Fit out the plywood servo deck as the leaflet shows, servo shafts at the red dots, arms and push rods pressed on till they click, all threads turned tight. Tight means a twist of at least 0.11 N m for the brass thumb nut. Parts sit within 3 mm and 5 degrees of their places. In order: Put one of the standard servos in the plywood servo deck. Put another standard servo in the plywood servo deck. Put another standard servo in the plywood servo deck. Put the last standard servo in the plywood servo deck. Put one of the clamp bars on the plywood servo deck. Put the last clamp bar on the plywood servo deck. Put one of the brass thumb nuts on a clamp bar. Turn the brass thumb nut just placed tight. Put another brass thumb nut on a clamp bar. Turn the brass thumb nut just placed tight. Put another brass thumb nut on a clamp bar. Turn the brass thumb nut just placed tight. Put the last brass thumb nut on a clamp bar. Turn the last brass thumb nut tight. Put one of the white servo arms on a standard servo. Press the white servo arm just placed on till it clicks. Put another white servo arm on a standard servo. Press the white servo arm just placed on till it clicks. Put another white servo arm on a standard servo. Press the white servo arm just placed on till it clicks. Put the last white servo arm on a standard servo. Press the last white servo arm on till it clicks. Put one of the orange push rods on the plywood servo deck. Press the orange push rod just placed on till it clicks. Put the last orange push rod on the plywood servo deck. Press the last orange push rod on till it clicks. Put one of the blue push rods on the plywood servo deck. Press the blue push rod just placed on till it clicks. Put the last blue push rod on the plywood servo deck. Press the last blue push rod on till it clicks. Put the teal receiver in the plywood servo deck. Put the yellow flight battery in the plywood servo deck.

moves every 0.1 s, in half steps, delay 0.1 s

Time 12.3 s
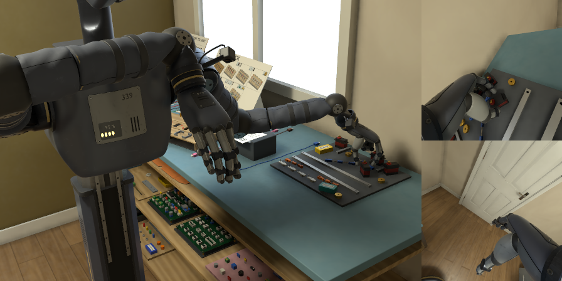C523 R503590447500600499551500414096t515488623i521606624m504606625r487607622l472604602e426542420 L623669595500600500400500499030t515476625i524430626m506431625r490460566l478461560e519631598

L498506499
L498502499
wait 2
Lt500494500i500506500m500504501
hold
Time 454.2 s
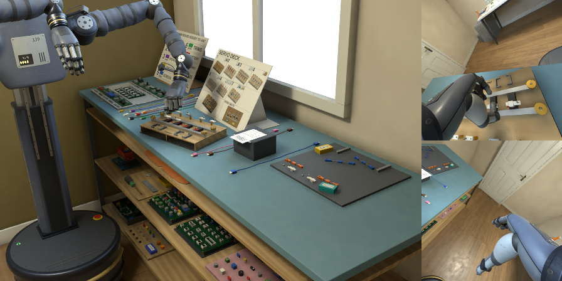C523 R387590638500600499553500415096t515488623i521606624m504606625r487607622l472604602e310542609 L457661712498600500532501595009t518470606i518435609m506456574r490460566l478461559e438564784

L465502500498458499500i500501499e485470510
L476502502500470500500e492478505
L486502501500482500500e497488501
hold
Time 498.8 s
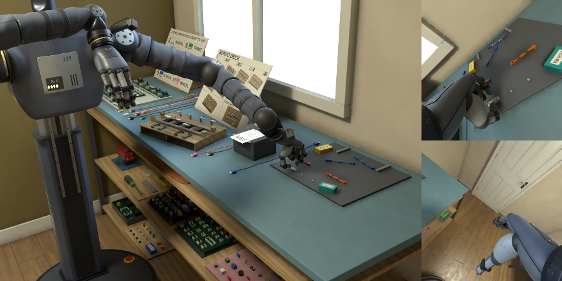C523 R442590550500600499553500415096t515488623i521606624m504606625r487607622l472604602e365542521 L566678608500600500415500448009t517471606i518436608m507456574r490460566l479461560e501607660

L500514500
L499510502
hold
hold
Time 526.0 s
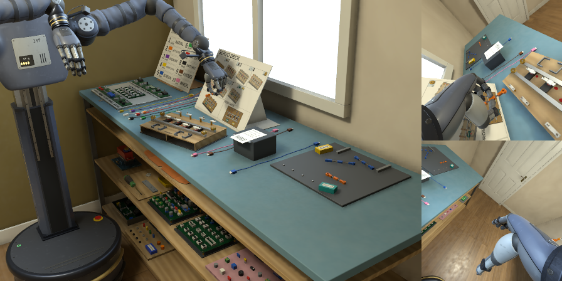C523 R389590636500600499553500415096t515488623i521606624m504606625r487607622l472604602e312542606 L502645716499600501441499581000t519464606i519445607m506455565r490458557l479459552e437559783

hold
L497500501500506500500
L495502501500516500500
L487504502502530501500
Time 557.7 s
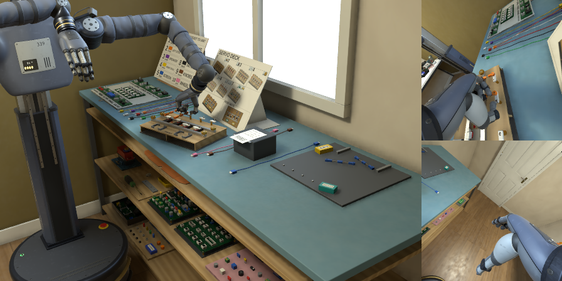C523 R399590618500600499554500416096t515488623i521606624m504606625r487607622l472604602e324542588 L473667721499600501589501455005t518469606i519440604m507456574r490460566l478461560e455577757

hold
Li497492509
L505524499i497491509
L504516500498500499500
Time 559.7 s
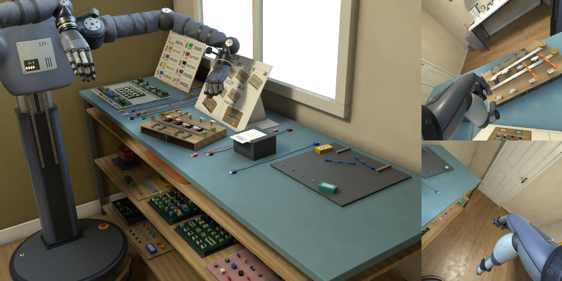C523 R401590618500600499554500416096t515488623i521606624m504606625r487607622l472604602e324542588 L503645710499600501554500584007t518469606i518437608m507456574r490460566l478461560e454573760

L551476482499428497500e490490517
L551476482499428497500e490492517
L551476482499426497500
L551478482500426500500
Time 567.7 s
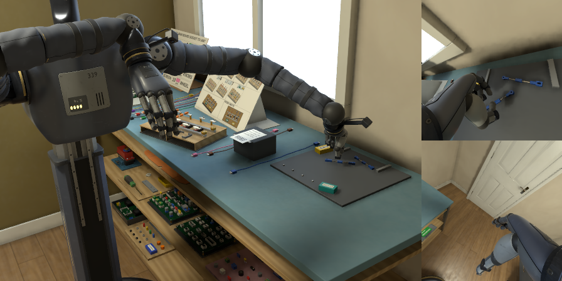C523 R473590499500600499553500415096t515488623i521606624m504606625r487607622l472604602e396542470 L608674619500600500461500408007t517469606i518437608m507456575r490459566l479461560e533591628

hold
L500504500
L499512497
L499522497499502502500
L499526497
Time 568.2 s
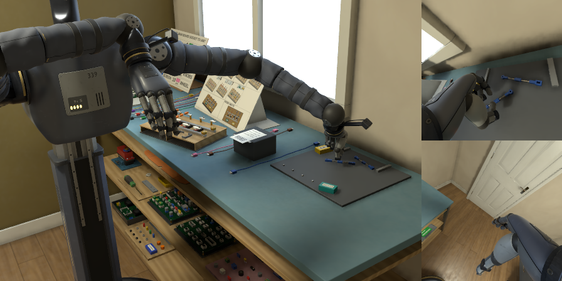C523 R473590499500600499553500415096t515488623i521606624m504606625r487607622l472604602e396542470 L608676619500600500461500408007t517469606i518437608m507456575r490459566l479461560e533591628

L498524499
L500518500
L500512500
hold
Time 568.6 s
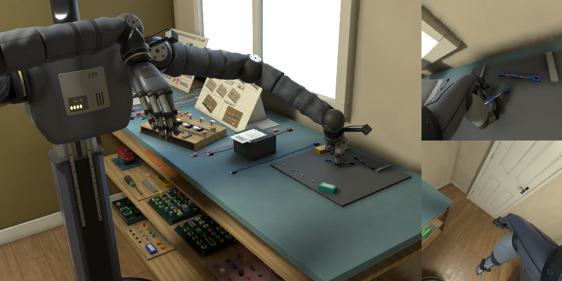C523 R473590499500600499553500415096t515488623i521606624m504606625r487607622l472604602e396542470 L608680618499600500461500408007t517469606i518437608m507456575r490459566l479461560e533595626

L500502500
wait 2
Lt500496500i500504500
Lt500495500i500505500
hold
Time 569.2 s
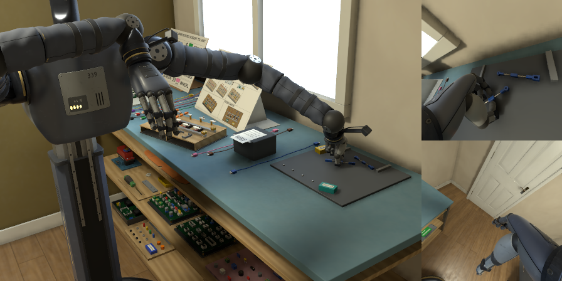C523 R473590499500600499553500415096t515488623i521606624m504606625r487607622l472604602e396542470 L608681618500600500461500408004t517467606i518439608m507456575r490459566l479461560e533595625

Li500504500
Li500504500
Lt500499500i500504500
Lt500501499i500501499m500500499l500500499
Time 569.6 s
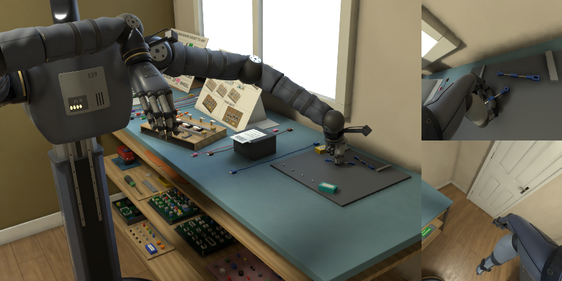C523 R473590499500600499553500415096t515488623i521606624m504606625r487607622l472604602e396542470 L608681618500600500461500408000t517464606i519444608m507456575r490459566l479461560e533595625

Lt501498498i501502498m500500497r500500497l500500498
Ll500500497
Lt501496498i501503499m500500497r500500497
Lt500497499i500503500m500500497r500500497l501499497
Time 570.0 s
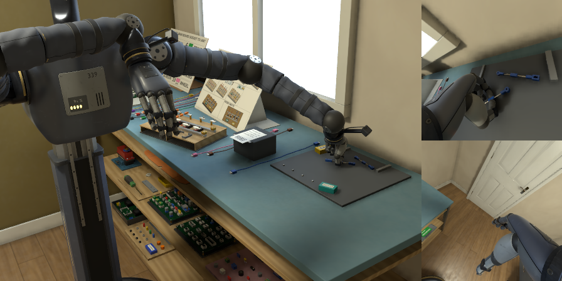C523 R473590499500600499553500415096t515488623i521606624m504606625r487607622l472604602e396542470 L608681618500600500461500408000t518464605i519444607m507456572r490459563l479461557e533595625

Lm500500497r500500497
Lm500500497l501499498
Lm500500497r500500497l500500498
L500500500m500500497l500500498
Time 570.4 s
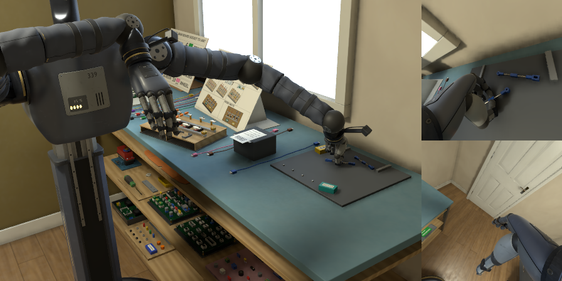C523 R473590499500600499553500415096t515488623i521606624m504606625r487607622l472604602e396542470 L608681618500600500461500408000t517464606i519445607m507456568r490460561l479460555e533595625

L500496500
L500488500t501496499i501503499m500499498r500499499l500499499
L500478500
L500462500
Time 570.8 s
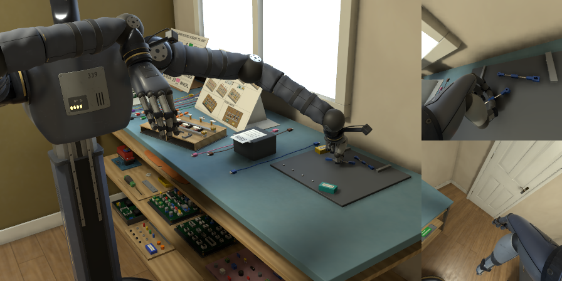C523 R473590499500600499553500415096t515488623i521606624m504606625r487607622l472604602e396542470 L608679618500600500461500408000t517464606i519445608m507456565r490459558l479460553e533595626

L500450500i500504498m500500499r499499499
L497438501500504500500
L494436499499510502500
L488442500499522502500
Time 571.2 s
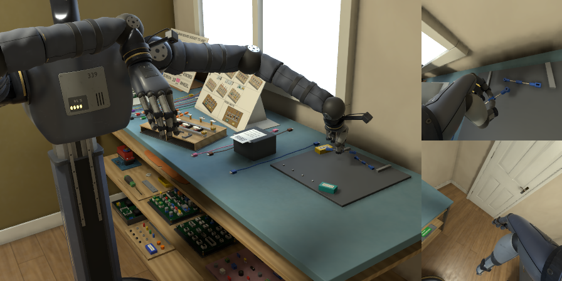C523 R473590499500600499553500415096t515488623i521606624m504606625r487607622l472604602e396542470 L608668618500600500459500409000t518464606i519445608m507455564r490458558l479459553e532588630

L484454500500536500500
L475468499502552501500
L468478499501562503500
L466484498499568502500e469424540
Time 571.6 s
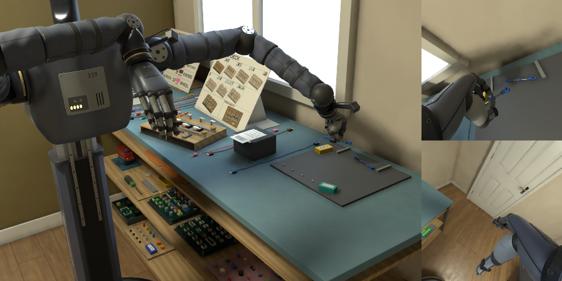C523 R473590499500600499553500415096t515488623i521606624m504606625r487607622l472604602e396542470 L604659618499600501433500426000t518464606i519445608m507455564r490458558l478459552e529574638

L466486498499570502500
L463486499499570502500
L464486502499570502500
L466486498499572502500
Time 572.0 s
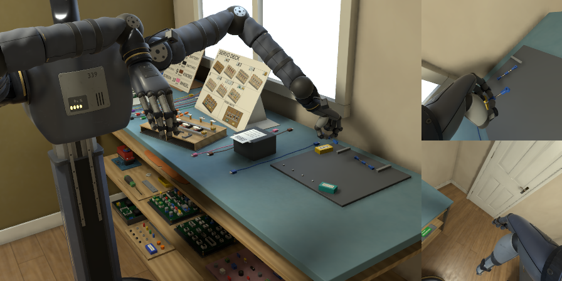C523 R473590499500600499553500415096t515488623i521606624m504606625r487607622l472604602e396542470 L597657618499600501407499463000t518464606i519445608m507455564r490458558l478459552e523559645

L466486498499572502500
L466488498498570503500
L468488499498568503500
L469486497497568501500
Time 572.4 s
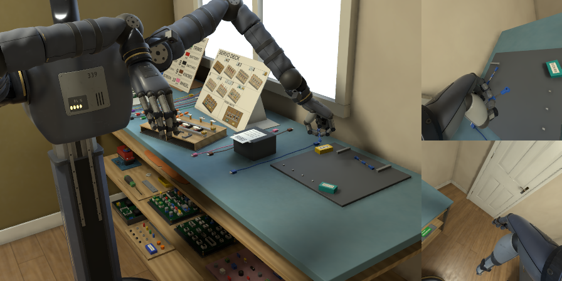C523 R473590500500600499553500415096t515488623i521606624m504606625r487607622l472604602e396542470 L589654618498600502402497521000t518464606i519445608m507455564r490458558l478459552e518548647

L468486495497570501500
L466486494498570503500
L464488497498570503500
L465488500498570503500
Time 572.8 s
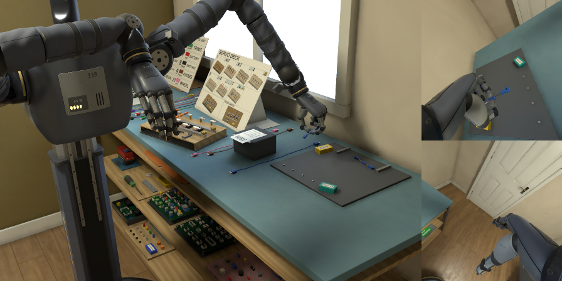C523 R473590499500600499553500415096t515488623i521606624m504606625r487607622l472604602e396542470 L581651617498600503426497567000t518464606i519445608m507455564r490458558l478459552e521538636

L467488501498572503500
L467488501498572503500
L466488498498570503500
L466486498498570503500
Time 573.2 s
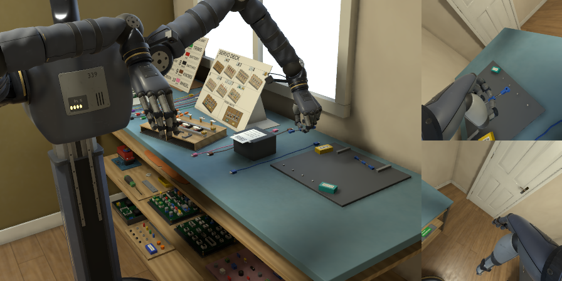C523 R473590500500600499553500415096t515488623i521606624m504606625r487607622l472604602e396542470 L574648617498600503470497595000t518464606i519445608m507455564r490458558l478459552e522538633

L466486498498570503500
L466488498500570504500
L467488496500570504500
L472488497498564503500
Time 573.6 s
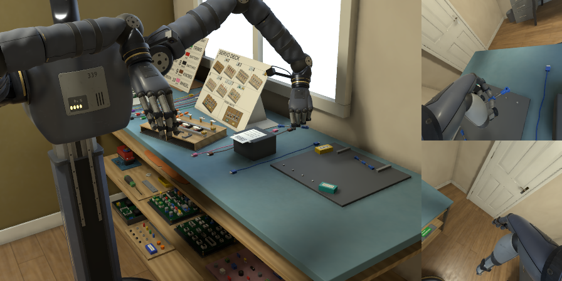C523 R473590499500600499553500415096t515488623i521606624m504606625r487607622l472604602e396542470 L567645617497600503522497598000t518464606i519445608m507455564r490458558l478459552e524540631

L475490499498554503500
L481494500498540503500
L487496499499526502500
L494498499499512502500
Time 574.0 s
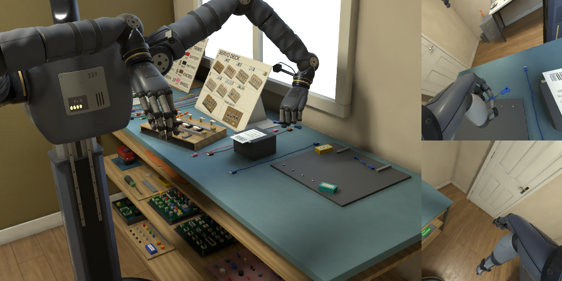C523 R473590499500600499553500415096t515488623i521606624m504606625r487607622l472604602e396542470 L562643616496600503555500583000t518464606i519445608m507455564r490458558l478459552e525541630

L498498499
hold
L500498500500500500500
hold
Lt500497499i501505497 B496500500
L498500499 B488500500
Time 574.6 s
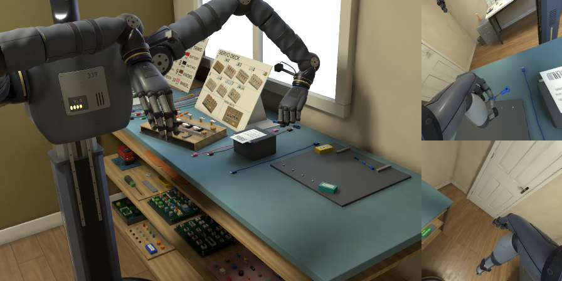C523 R473590499500600499553500415096t515488623i521606624m504606625r487607622l472604602e396542470 L561643616496600503558500581000t518464606i519445608m507455564r490458558l478459552e525541630

B478500500
B468500500
B458500500
L497498505 B450500500
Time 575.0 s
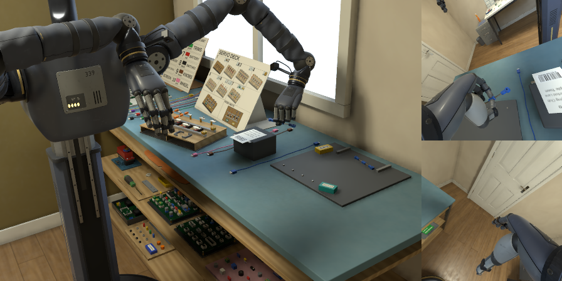C523 R470590504499600500553500415096t515488623i521606624m504606625r487607622l472604602e392542478 L558643621496600503558500581000t518464606i519445608m507455564r490458558l478459552e521541637

B444500500
B439500501
B435500501
B432500501
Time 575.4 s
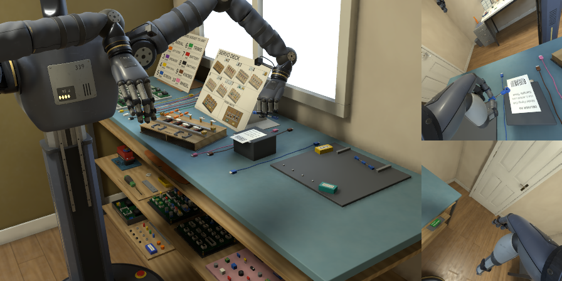C523 R456590526500600500553500415096t515488623i521606624m504606625r487607622l472604602e379542498 L545643643496600503558500582000t518464606i519445608m507455564r490458558l478459552e509541657

B430500500
B431500500
B433500500
B436500500
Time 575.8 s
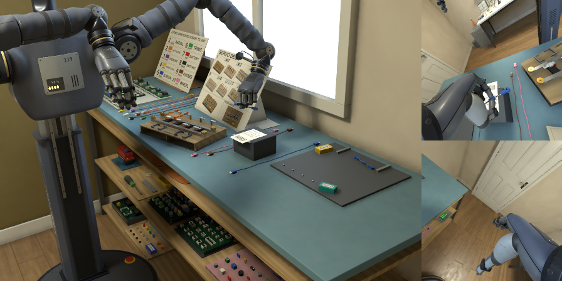C523 R441590552500600499553500415096t515488623i521606624m504606625r487607622l472604602e364542523 L529643669496600503558500582000t518464606i519445608m507455564r490458558l478459552e493541682

B441500500
B447500501
B454500501
B462500500
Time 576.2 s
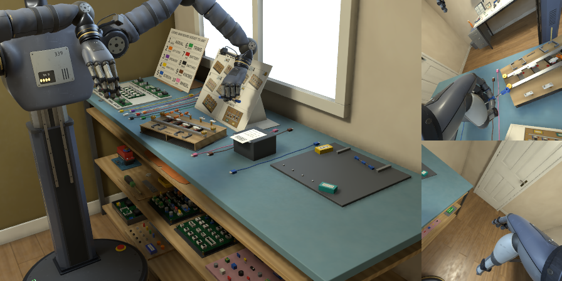C523 R429590572500600499553499415096t515488623i521606624m504606625r487607622l472604602e351542545 L517643689496600503558500582000t518464606i519445608m507455564r490458558l478459552e480541704

B472500500
B482500500
B492500500
hold
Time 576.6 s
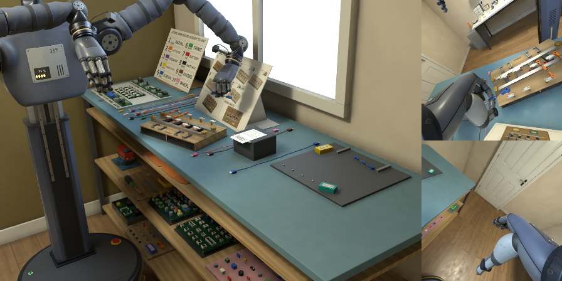C523 R420589585500600499553499415096t515488623i521606624m504606625r487607622l472604602e344542556 L508643702496600503558500582000t518464606i519445608m507455564r490458558l478459552e473541715

hold
hold
hold
hold
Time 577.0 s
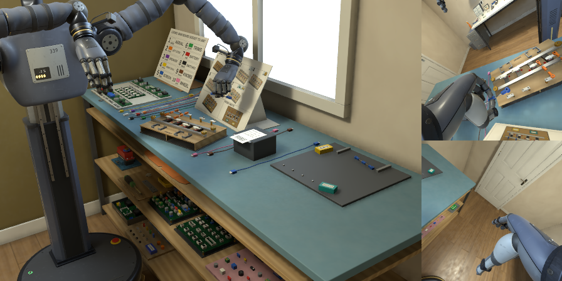C523 R421590585500600500553500415096t515488623i521606624m504606625r487607622l472604602e344542556 L509643702496600503558500582000t518464606i519445608m507455564r490458558l478459552e473541716

hold
hold
L500502496500506500500
L500504493500514500500
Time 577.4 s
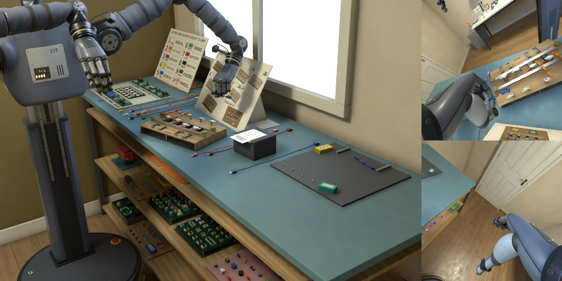C523 R421590585500600499553500415096t515488623i521606624m504606625r487607622l472604602e344542556 L508643702496600503558500582000t518464606i519445608m507455564r490458558l478459552e473541716

L496508488499528502500
L491514488499540502500
L486518484499552502500
L482520484499560502500
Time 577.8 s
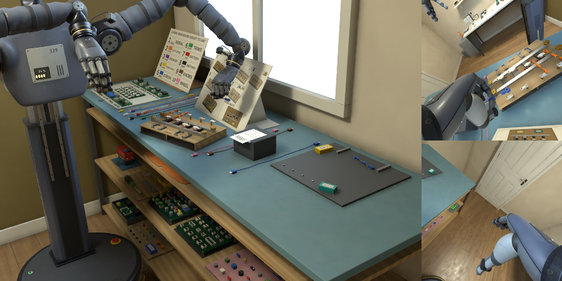C523 R420590585500600499553500415096t515488623i521606624m504606625r487607622l472604602e344542556 L508645700496600503572501569000t518464606i519445608m507455564r490458558l478459552e474544714

L477520484498566503500
L476520485496566502500
L476518485496566502500
L476520485499566502500e510504476
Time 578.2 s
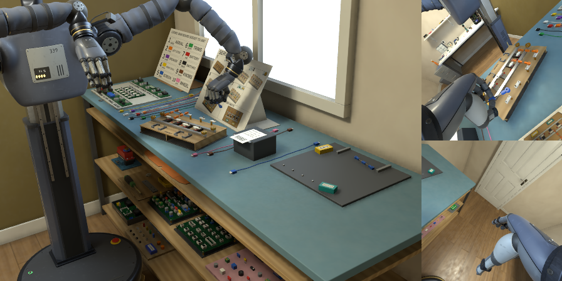C523 R421590585500600499553500415096t515488623i521606624m504606625r487607622l472604602e344542556 L503649697496600503596503528000t517464606i519445608m507455564r490458558l478459552e477548712

L476520485499568502500e510500471
L474520484496566502500
L477518484496566502500
L476520485498564503500
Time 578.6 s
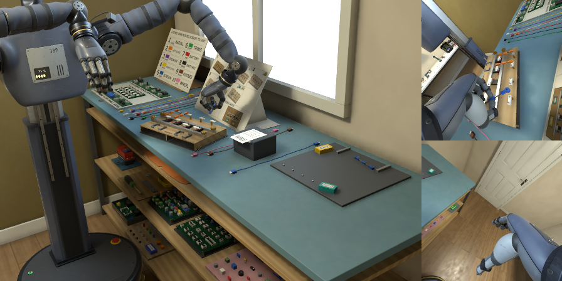C523 R421590585500600499553500415096t515488623i521606624m504606625r487607622l472604602e344542556 L498654694496600503598505479000t517464606i519445608m507455564r490458558l478459552e479548707

L479524488499556502500
L483526490497546501500
L488526493497532501500
L493526496499520502500
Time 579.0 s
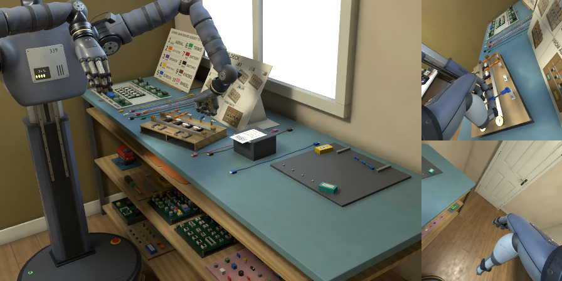C523 R421590585500600499553500415096t515488623i521606624m504606625r487607622l472604602e344542556 L494658691496600504582505444000t517464606i519445608m507455564r490458558l478459552e481549702

L497522498
L500514500500502500500
L500506500
hold
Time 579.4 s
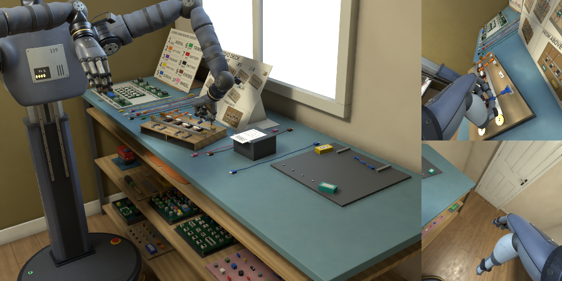C523 R421590585500600499553500415096t515488623i521606624m504606625r487607622l472604602e344542556 L493664690496600503574506433000t517464606i519445608m507455564r490458558l478459552e482552701

hold
hold
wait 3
L498500503
hold
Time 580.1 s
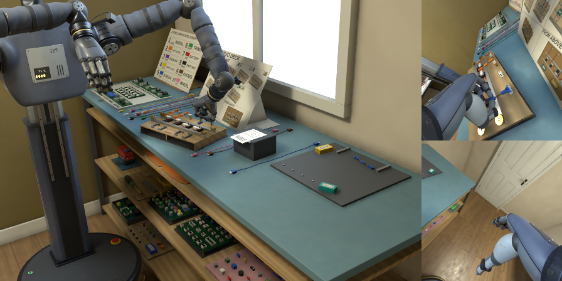C523 R421590585500600499553500415096t515488623i521606624m504606625r487607622l472604602e344542556 L493664690496600503574505433000t517464606i519445608m507455564r490458558l478459552e482552701

hold
hold
L500502500501500498500
L498506499503498499500
L497508501503498499500
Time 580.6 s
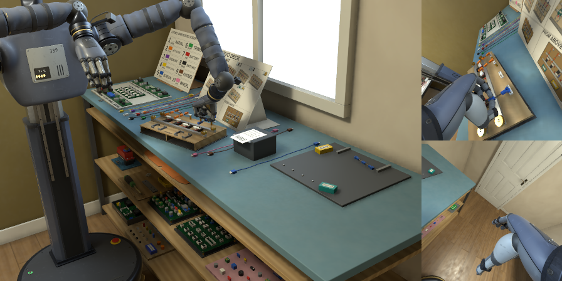C523 R421590585500600499553500415096t515488623i521606624m504606625r487607622l472604602e344542556 L493664691496600504574505433000t517464606i519445608m507455564r490458558l478459552e482552701

L499510502503498499500
L499510502
L499510502
L498510499
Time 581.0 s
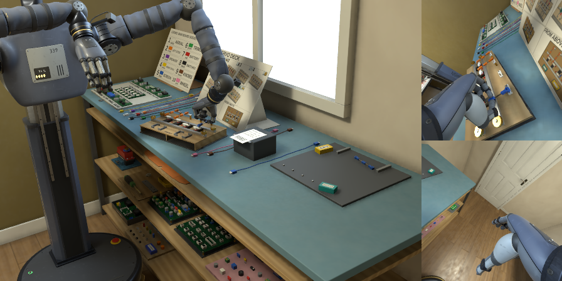C523 R421590585500600499553500415096t515488623i521606624m504606625r487607622l472604602e344542556 L493666691496600505575506434000t517464606i519445608m507455564r490458558l478459552e483554700

L500508500
hold
hold
hold
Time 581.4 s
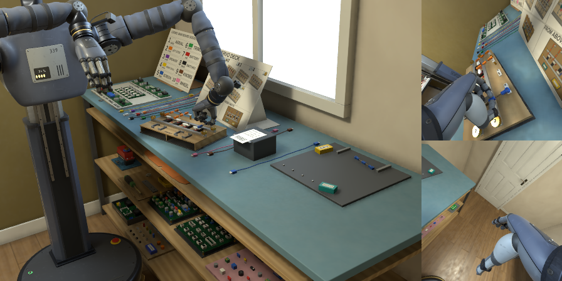C523 R421590585500600499553500415096t515488623i521606624m504606625r487607622l472604602e344542556 L493668691496600505575506434000t517465606i519445607m507455564r490458558l478459552e483556700

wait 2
Lt500498500i500502499
Lt501500500i500501500
Lt500502500i500498500
Lt500503501i500497500
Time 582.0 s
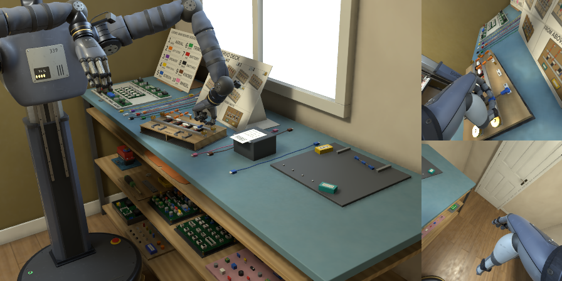C523 R421590585500600499553500415096t515488623i521606624m504606625r487607622l472604602e344542556 L493668691496600505575506434000t518465607i519445608m507455564r490458558l478459552e483556700

Lt500504500i500496499
Lt500504501i499496500
Lt500501499i499495500m500501504r500501503l500500502
Lm500500506r500501504l500500503
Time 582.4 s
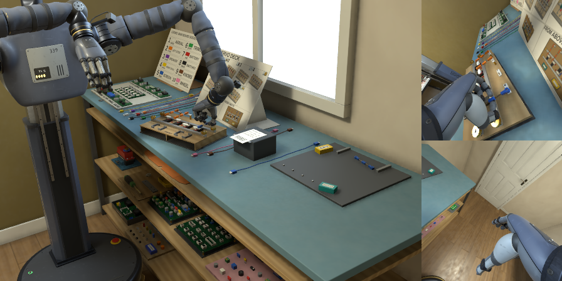C523 R421590585500600499553500415096t515488623i521606624m504606625r487607622l472604602e344542556 L493668691496600505575506434006t517469607i518441607m507455564r490458558l478459553e483556700

L498496499m500500506l500501503
L498490499m499500506
L503486502500492500500r500500502l500500502
L513486506499482497500r500500502l500500502
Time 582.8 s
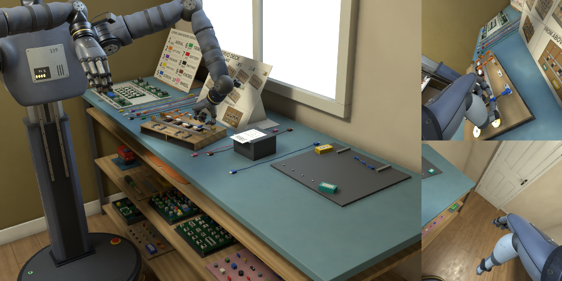C523 R421590585500600499553500415096t515488623i521606624m504606625r487607622l472604602e344542556 L493666691496600505576506435006t517468606i518437608m506456572r490459562l478460556e483555700

L522490511498470496500r500500502
L528496515496460495500m500500501r500500502l501500502
L532500517496456495500r500500502e496512526
L533500515496456495500r500500502l501500501
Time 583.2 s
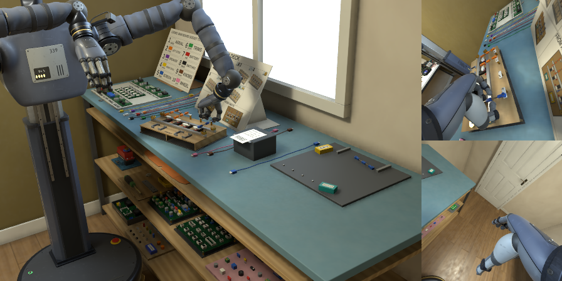C523 R421590585500600499553500415096t515488623i521606624m504606625r487607622l472604602e344542556 L498665693498600503589503455006t517468606i518437608m506457574r490459564l478460558e482555705

L528504512498462496500l500501501
L518512509498474496500
L510518503498488499500
L503520502498496499500l501500500
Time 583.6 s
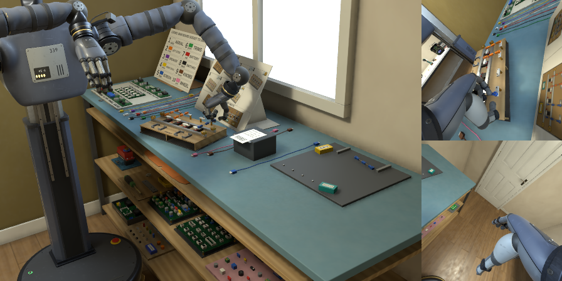C523 R420590585500600499553500415096t515488623i521606624m504606625r487607622l472604602e344542556 L503666695500600500597500478006t517468606i518437607m506457574r490459566l478461559e481559709

L503524502i500500502
L506526501
L508526502i499499505
Li499499506
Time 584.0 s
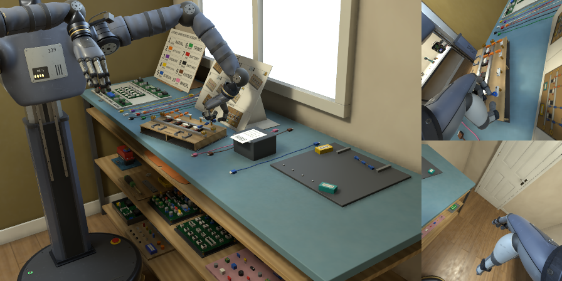C523 R419590585500600500553500415096t515488623i521606624m504606625r487607622l472604602e344542556 L502667695500600501598501479006t517468606i519438603m506457574r490459566l479461559e482562710

Li499499507
Li499499508
hold
Li498498509
Li498497510
Li498496510
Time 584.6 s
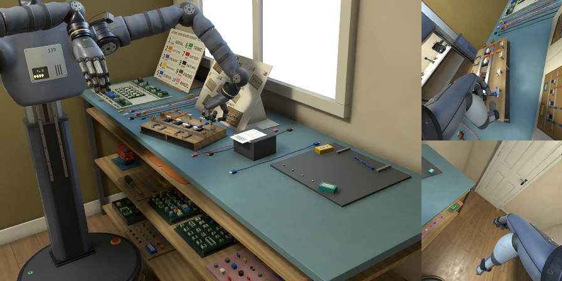C523 R419590585500600500553499415096t515488623i521606624m504606625r487607622l472604602e344542556 L502667695499600501598501479005t517468606i519439604m506457574r490459566l479461559e482562710

hold
L508526502t500501500i498495509
L508522502i498494508
L506512501499500497500
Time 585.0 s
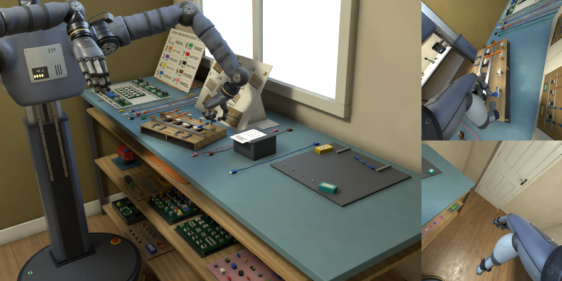C523 R419590585500600499553499415096t515488623i521606624m504606625r487607622l472604602e344542556 L502666696499600501598501479005t517469606i518439606m506457574r490459566l479461559e482561710

L504496500i498493507
L502478501498492499500
L502460504500482500500i498493505
L505446508500468500500i500500498
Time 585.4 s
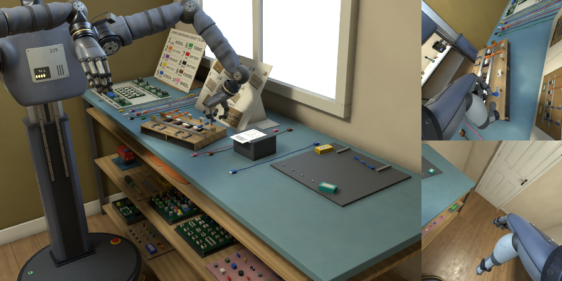C523 R421590585500600499553500415096t515488623i521606624m504606625r487607622l472604602e344542556 L503664696500600501598500481009t517469606i517434613m506457574r490459566l479461559e481558710

L513440513500452500500i501504494
L520442517500440500500
L525448520500432500500
L527452521500430500500
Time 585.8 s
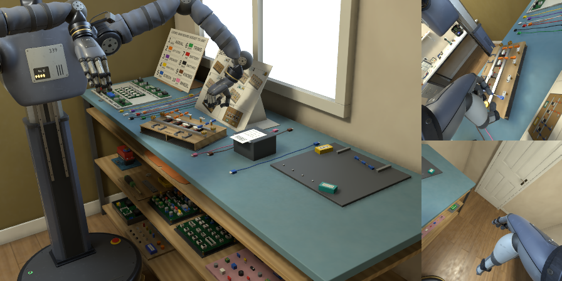C523 R420590585500600499553500415096t515488623i521606624m504606625r487607622l472604602e344542556 L506652698500600501599500515008t517470606i517436609m506457574r490459566l479461559e478550712

L526450523501428498500
L524448522501428498500
L525448520500428500500
L524452519500432500500
